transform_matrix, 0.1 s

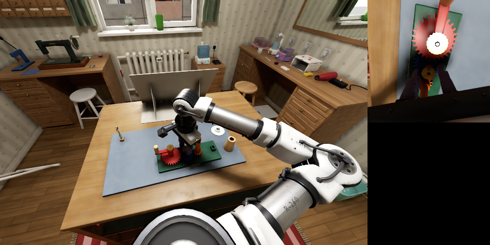R 582 -7 80, 0 0 -100, 79 61 0, 36. Base. Head 0 44. Camera 252 0 544, 72 0 -70, 0 -100 0
matrix: -0.613 0.790 0.000 0.582 0.790 0.613 0.000 -0.007 0.000 0.000 -1.000 0.080; gripper: 0.036
base: 0.000 0.000 0.000
head: -0.001 0.770

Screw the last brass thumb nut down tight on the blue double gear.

matrix: -0.905 0.426 0.000 0.582 0.426 0.905 0.000 -0.007 0.000 0.000 -1.000 0.081
